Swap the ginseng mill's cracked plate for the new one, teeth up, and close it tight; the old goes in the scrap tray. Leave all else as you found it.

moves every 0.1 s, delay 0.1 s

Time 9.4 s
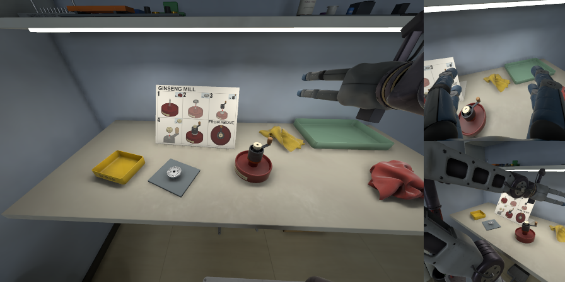C537 R575524335527529592596503471126t518426647i518574647m482574647r482426647e533489188

hold
R497501505498500504500t500504500i500496500m500496500r500504500
R493502513494499510500t500507500i500493500m500493500r500507500
R487504521489499517500t500510500i500490500m500490500r500510500
R481505527485500524500t500510500i500490500m500490500r500510500
R478507529481502527500t500509500i500490500m500490500r500510500
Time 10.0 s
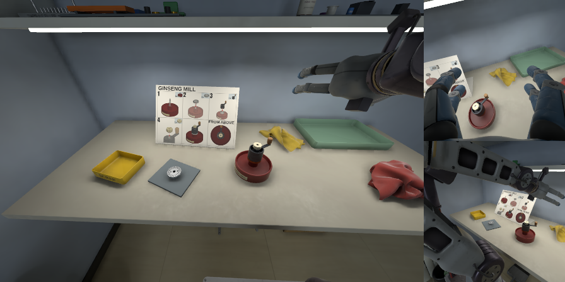C537 R571526341519542588594517471113t518435647i518565647m482565647r482435647e536486193

R476508528479505527500t500506500i500490500m500490500r500510500
R476508525478507524500t500505500i500489500m500489500r500511500
R477508521476510522500t500505500i500489500m500489500r500511500
R478507518475512520500t500507500i500489500m500489500r500511500
R479507515475514518500t500508500i500489500m500489500r500511500
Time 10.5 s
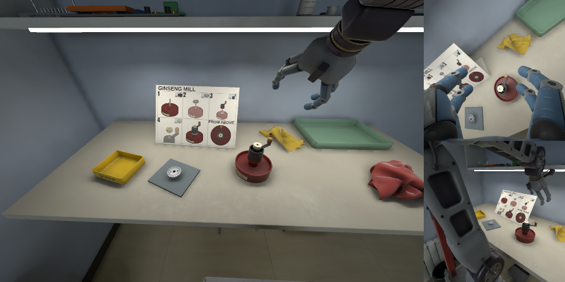C537 R559531353502577563576540449087t518446647i518549647m482549647r482451647e545475217

R480506512474516514500t500508500i500489500m500489500r500511500
R480505509474518511500t500508500i500489500m500489500r500511500
R481503507474519507500t500508500i500488500m500488500r500512500
R482502506474521504500t500508500i500488500m500488500r500512500
R485501505476519502500t500509500i500489500m500489500r500511500
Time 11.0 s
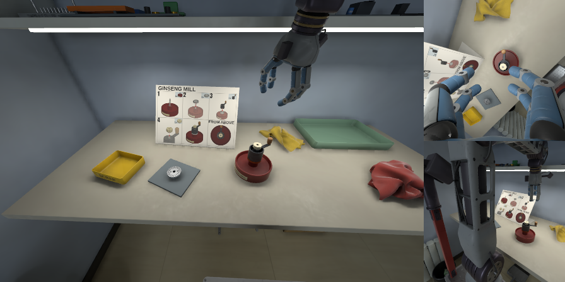C537 R549534357498597523547522414057t518459647i518532647m482532647r482468647e549471245

R488500502481516500500t500510500i500494500m500494500r500506500
R493499500488510499500t500511500i500496500m500496500r500504500
Rt500511500
R499500500499501500500t500509498i500486496m500486496r500514496
R500500500t500502500i500499500m500499500r500501500
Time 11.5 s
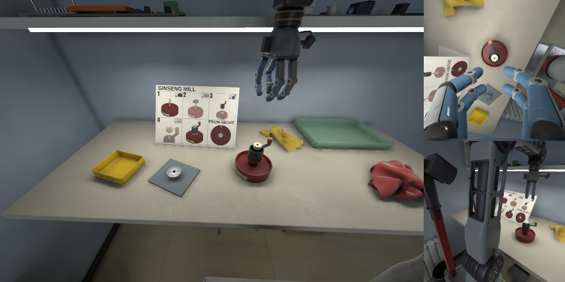C537 R545534357500600500529500404035t518473647i518524647m482524647r482476647e548472262

Rt500503499i500499499m500499499r500501499
R500501500t500500501i500506501m500506501r500494501
R500506500e500506501
R500513501e500513502
R500520501e500519502
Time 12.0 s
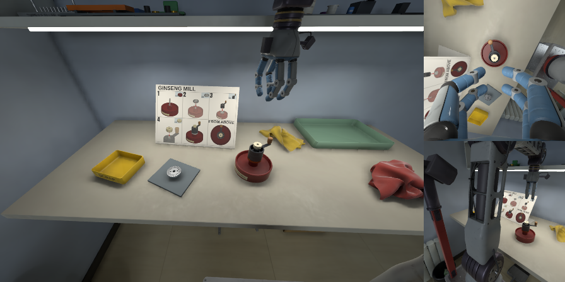C537 R545535356500600500530500405029t518477647i518522646m482522646r482478646e550472262

R500524500e500521501
R500528500e500522501
R500526500e500522501
R500522500e500522501
R500521500e500522501
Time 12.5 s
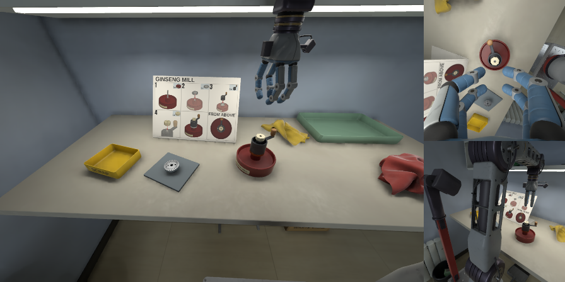C537 R543538355500600500529500404029t518477647i518522646m482522646r482478646e548472260

R500523500e500522501
R500523499e500522500
R500522499e500522500
R500522499e500522500
R500522500e500522501
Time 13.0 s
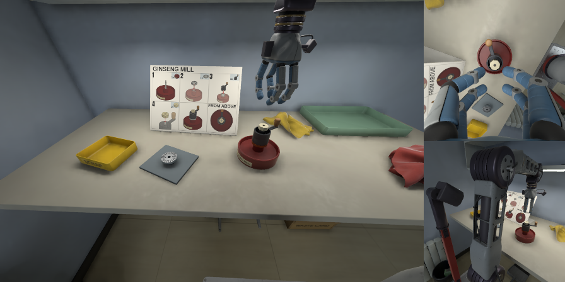C537 R544533355500600500529500404029t518477647i518522646m482522646r482478646e548468260

R500521500e500522501
R500521500e500522501
R500519499e500522500
R500514500e500522500
R500507500
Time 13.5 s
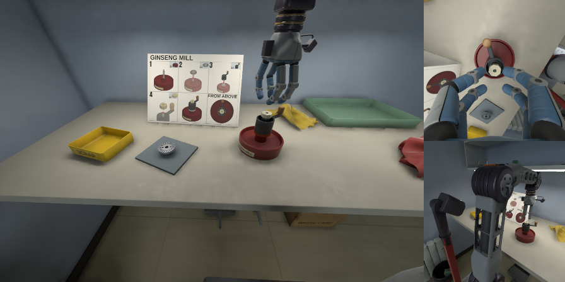C537 R543536352500600500528500404029t518477647i518522646m482522646r482478646e547471258

hold
hold
hold
hold
R500507500t500502499
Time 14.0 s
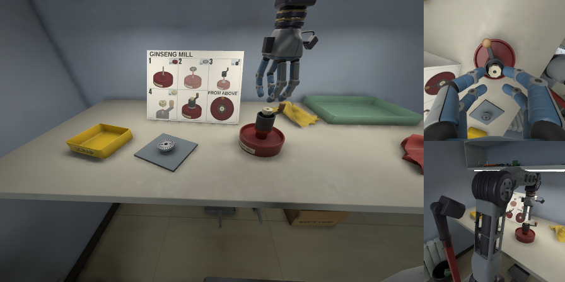C537 R546535354500600500529500404029t518477647i518522646m482522646r482478646e551472259

R500515500499500500500t500503499i500498500m500498500r500502500
R500521500t500507498i500492498m500492498r500508498
R500522499t500501500i500499500m500499500r500501500
R500519499t500498501
R500516499t500499501i500501501m500501501r500499501
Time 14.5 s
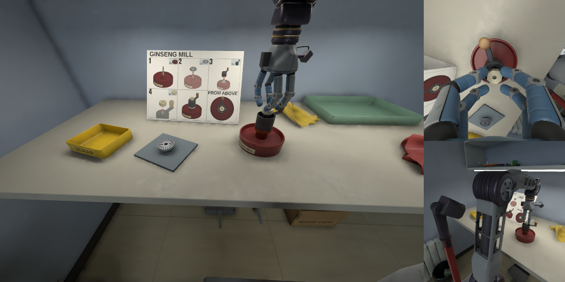C537 R546542354500600499529499404020t518482646i518518645m482518645r482482645e551472260

R500509500t500504501i500497501m500497501r500503501
Rt500505500
R500500500t500505500i500496500m500496500r500504500
Rt500506500i500495500m500495500r500505500
Rt500505500i500495500m500495500r500505500
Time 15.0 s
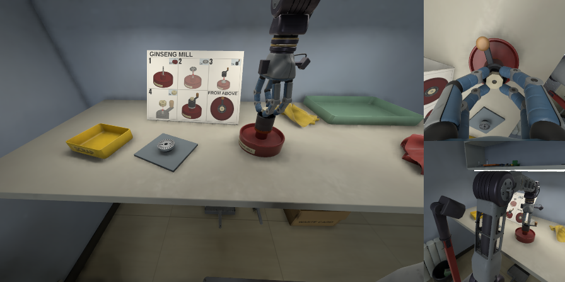C537 R546546354500600499529500404015t518485647i518516647m482516647r482484647e551472260

Rt500504500i500495500m500495500r500505500
Rt500504498i500495498m500495498r500505498
R500500500500497500500t500508496i500489495m500490495r500510495
R500501500500492500500t500511494i500484492m500487493r500515492
R500500500500486500500t500512494i500482491m500486493r500516492
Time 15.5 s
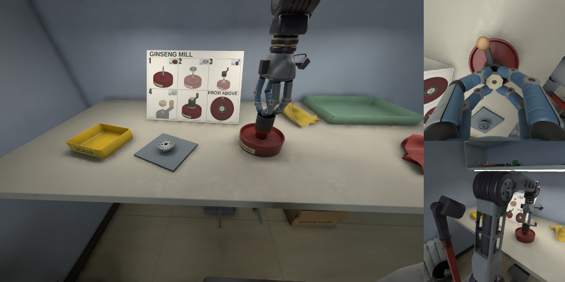C537 R546547354500600499532500405007t519490646i518513646m482509645r482489645e551472260

R500499500500482500500t500513494i500479490m500485493r500516493
R500499500500477501500t499514493i500479489m500482491r500518491
R500499500500472501500t499512494i500481491m500484492r500516492
R500498500500465500500
R500498500500458500500t498511494i500479490m500485492r500518491
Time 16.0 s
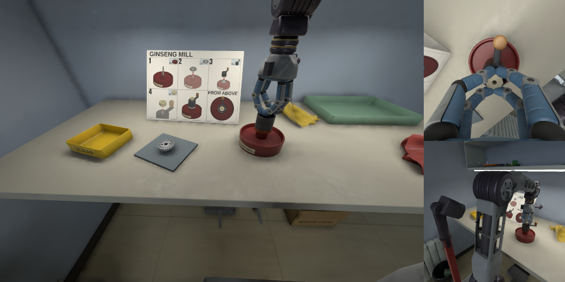C537 R546547354500600499561500421000t520495644i518509645m482504643r482493644e551472260

R500498501500450501500
R500498501500444501500
R500498501500441501500t498507497i500481492m500490495r500516493
R499498501500440501500t498506497i500484493m500492495r500513494
R499498501500440501500t498505498i500487494m500494496r500511495
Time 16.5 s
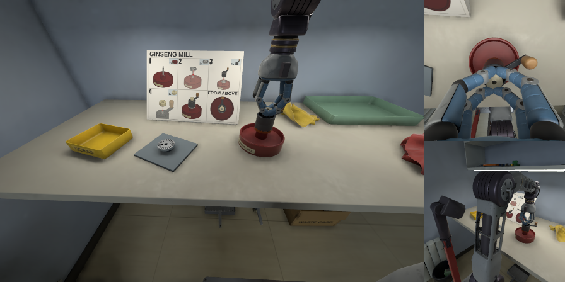C537 R547547354500600499600500507000t520496644i518509645m482503643r482493644e551472260

R499499501500440501500t498503499i500490496m500496498r500508497
R499499501500440501500t498501499i500492497m500498499r500505498
R499499501500440501500t498500500i500494498m500500499r500503499
R499499500500440501500t498499500i500496498m500501500r500501499
R499499500500440501500i500497499m500502500r500501500
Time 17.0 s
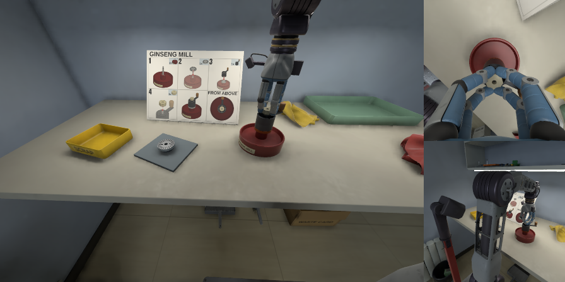C537 R547547354500600500543500590000t520494645i518509645m482505644r482493645e551472260

R498499500500440501500i500495499m500500501r500502500
R498499500500441500500t498502500i500493498m500498500r500504499
R498499500500441500500t498503499i500492497m500497499r500505498
R499499499499440500500t498502499i500494497m500498499r500504498
R499500499499440501500t498500499i500495498m500500499r500503499
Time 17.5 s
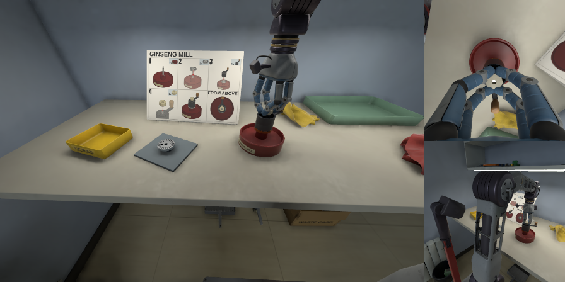C537 R547546354500600500443500582000t520494645i518509646m482505644r482493645e551472260

R499499499499440501500t498499500i500497499m500501500r500501500
R499499499500440501500m500502501
R499499499500440500500
R499499499500441500500
R500500499499441500500t499499500i500498499m500502501r500500501
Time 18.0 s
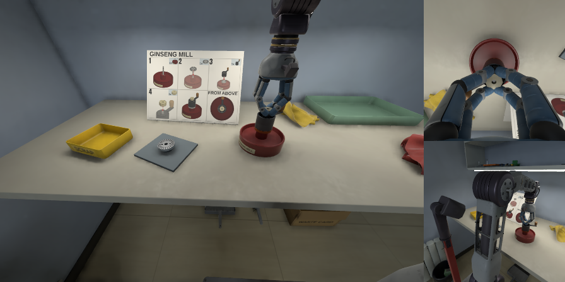C537 R546546354500600500400500490000t520493645i518509646m482505645r482492645e551472260

R500500499499440501500i500499500m500503501
R500500500500440501500r500499500
R500500500500440501500m500503501
R500499500500445500500t499499501i500499500m500503501
R500500500500466500500t499496501i500502500m500506501r500497500
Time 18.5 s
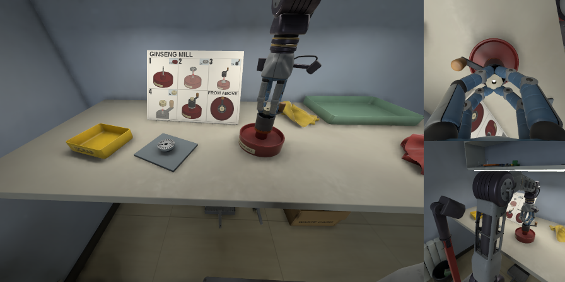C537 R546546354499600500459499409001t520493645i518509646m482506645r482491646e551472260

R500500500500492500500t499492501i500507500m500510502r500493501
R500500500500521500500t499489501i500510500m500513502r500490501
R500500500500542499500t499490501m500512502r500491501
R500500500500556499500t499494500i500507500r500495500
R500500500500561500500t499498500i500503500m500502500
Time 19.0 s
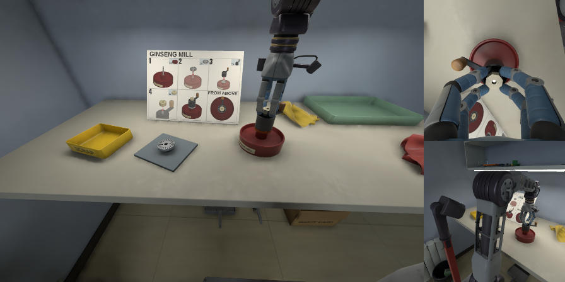C537 R546546354500600500442500418021t519481647i518518646m482519647r482481647e551472260

R500500500500563500500i500501500
R500500500500563499500t500501500i500499500
R500500500500563499500
R500500500500563499500
R500500500500564500500
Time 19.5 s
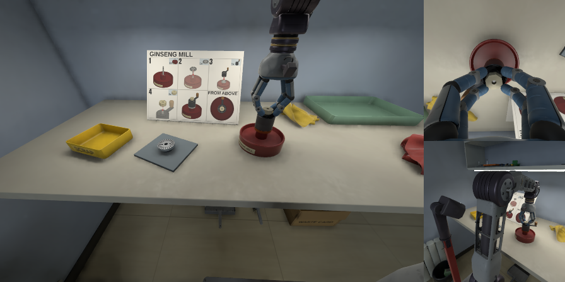C537 R546546354500600500401500516023t518481647i518520646m482520647r482480646e551472260

R500500500500564500500
R500500500500563499500
R500500500500563499500
R500500500500563499500
R500500500500564500500
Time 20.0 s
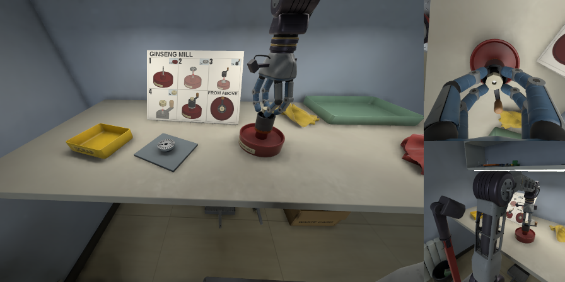C537 R546546354500600499471501596023t518481647i518519646m482520647r482480646e551472260

R500500500500563499500
R500500500501563499500
R500500500501563499500
R500500500500564500500
R500500500500564500500
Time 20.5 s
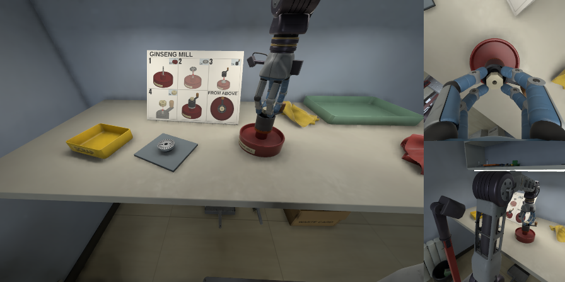C537 R546546354500600500574500568023t518481647i518519646m482520647r482480646e551472260

R500500500500563499500
R500500500500563499500
R500500500500563499500
R500500500500563499500
R499500500500563499500t500502500i500499500m500498500r500501500
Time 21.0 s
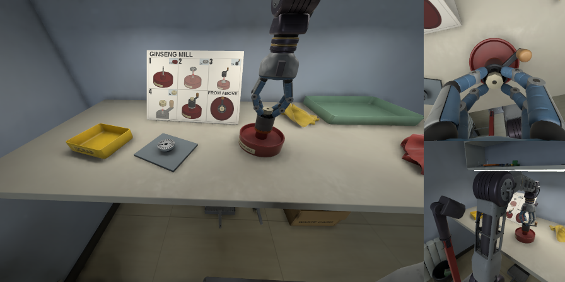C537 R546546354500600499593500463023t518481647i518519646m482520647r482480646e551472260

R500500500500564500500t500505500i500496500m500494500r500505500
R500500500501559500500t500505500
R500500500500538499500t500505500i500496500m500494500r500505500
R500500500500516499500t500505500i500496500m500494500r500505500
R500500500i500496500r500505500
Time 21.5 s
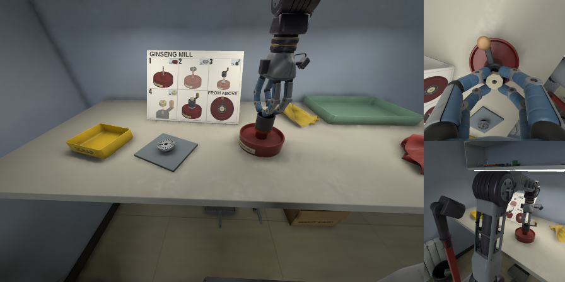C537 R546546354500600499529500404013t518486647i518515646m482513647r482486646e551472260

Rt500501500i500499500m500498500r500501500
R500500500500495500500t500507497i500490496m500489495r500510496
R500500500500475501500t500514493i500480490m500480489r500519490
R500500500500452501500t500517491i500476488m500477487r500523488
R500499500500440500500t500516492i500477489m500477488r500521489
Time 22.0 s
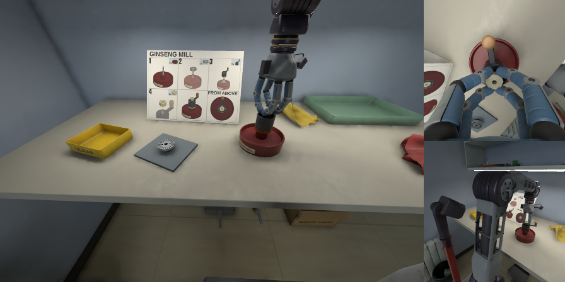C537 R546546354500600500540500409005t519490646i518511645m482507645r482492645e551472260

R500498500500437500500t499515493i500478489m500478488
R500498500500437501500t499515493r500520490
R500498501500437501500m500480488r500519490
R499498501500437501500t498511494i500481491m500484491r500516492
R499498501500437501500t498509496i500485494m500487493r500513494
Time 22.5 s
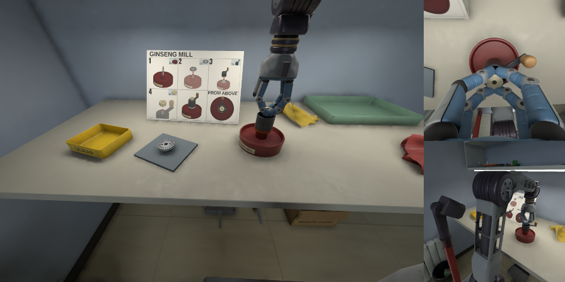C537 R546547354500600500600500505000t520495645i518509644m482504644r482494644e551472260

R499498501500437501500t498506497i500488495m500490495r500510496
R499499501500437500500t498505498i500489496m500492496r500508497
R499499501500437500500t499503498i500492497m500494497r500506498
R499499500500437501500t499502499i500494498m500496498r500504499
R499499500499437501500t499501499i500495499m500497499r500502499
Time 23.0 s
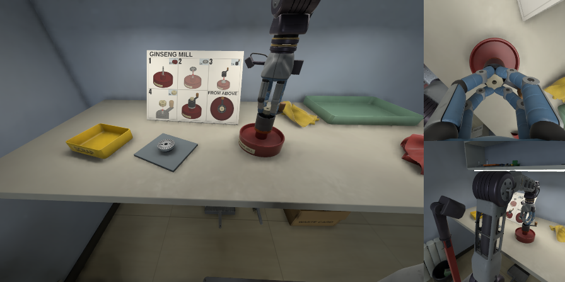C537 R547546354500600500540500592001t520493645i518510645m482506645r482493645e551472260

R499499500499436501500i500496499m500498499
R498499500500436501500t499501500i500496499r500501500
R498499500500437501500m500498499
R499499500500437500500
R499500499500437500500i500497499m500499499
